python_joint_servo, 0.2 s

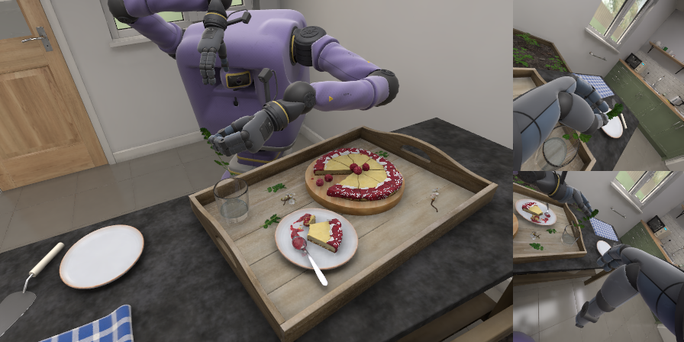R joints 135 2 -84 106 -92 97 -76, 408 68 270, 0 0 -100, 100 0 0, 83, tips 17 -11 104, 26 92 107, 7 92 107. L joints 82 54 -63 97 70 -29 96, 683 205 224, 29 -92 -27, -94 -33 13, 0, tips 17 -30 105, 26 -45 106, 7 -45 106. Torso joints 223. Camera 1155 507 522, -75 -35 -57, -37 92 -8
right.servo_j([2.351, 0.026, -1.458, 1.849, -1.612, 1.698, -1.327])
right.gripper.move(0.083)
right.move_thumb(0.017, -0.011, 0.104)
right.move_index(0.026, 0.092, 0.107)
right.move_middle(0.007, 0.092, 0.107)
left.servo_j([1.429, 0.944, -1.094, 1.692, 1.216, -0.511, 1.680])
left.gripper.move(0.000)
left.move_thumb(0.017, -0.030, 0.105)
left.move_index(0.026, -0.045, 0.106)
left.move_middle(0.007, -0.045, 0.106)
torso.move(0.223)

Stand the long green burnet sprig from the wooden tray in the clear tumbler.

left.servo_j([1.386, 0.946, -1.099, 1.679, 1.214, -0.467, 1.653])
left.gripper.move(0.001)
left.move_thumb(0.017, -0.037, 0.103)
left.move_index(0.026, -0.040, 0.104)
left.move_middle(0.007, -0.043, 0.105)
